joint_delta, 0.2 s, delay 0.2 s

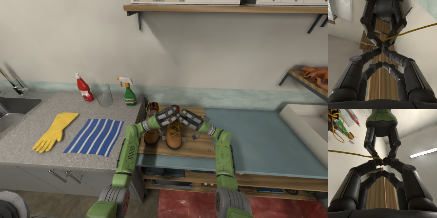R joints 11 5 35 55 150 -106 -115, 571 -58 280, 17 88 44, -91 -3 40, 1, tips 18 -8 146, 18 9 146, -18 5 148, -18 -7 147. L joints -1 8 20 74 139 -85 -125, 576 -20 295, 22 -86 45, 92 2 -40, 3, tips 18 9 147, 18 -10 147, -18 -7 148, -18 6 148. Torso joints 668. Base. Camera 116 14 723, 74 4 -67, 6 -100 1

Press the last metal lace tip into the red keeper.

R500500500500500500500499t500505498i500493497m500489495r500511495 L500500500500500500500509t500505500i500494499m500494499r500507499 B500500500
